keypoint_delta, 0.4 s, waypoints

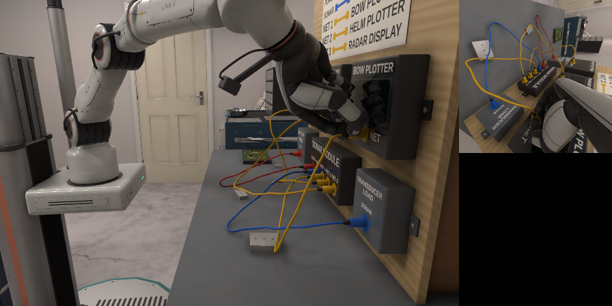R 220 91 497, 78 58 -23, 4 31 95, 0, tips 23 51 154, 25 82 158, 9 61 93, -13 57 83, -30 58 75. Base. Camera 1175, 0 23 97, 100 1 0

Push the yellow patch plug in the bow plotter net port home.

R509493500494507495494510504t504517492i504480488m500503496r499503497l500502497 B500500500
